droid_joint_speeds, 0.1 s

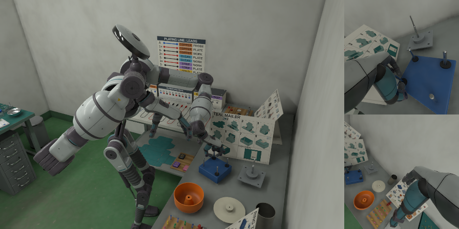R joints 123 111 -63 123 100 -92 14, 348 -579 574, 1 0 -100, 100 0 1, 119, tips 21 -14 152, 30 130 154, 6 130 155. L joints 93 17 -108 113 35 -92 116, 566 -101 74, 1 0 -100, -98 -21 -1, 14, tips 24 -34 133, 26 -80 136, 9 -55 79. Torso joints 524. Base. Camera 460 -1360 1127, -11 86 -51, 99 11 -3

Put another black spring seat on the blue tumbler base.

[0.01, 0.00, 0.01, 0.00, 0.00, -0.01, 0.00, 0.00, 0.000, 0.000, 0.000, 0.000, 0.000, 0.000, 0.000, 0.000, 0.000, 0.24, 0.05, 0.18, 0.21, 0.28, -0.17, -0.05, 0.83, 0.000, -0.011, -0.001, 0.000, 0.000, 0.000, 0.000, 0.000, 0.050, -0.003, 0.000, 0.000, 0.00]
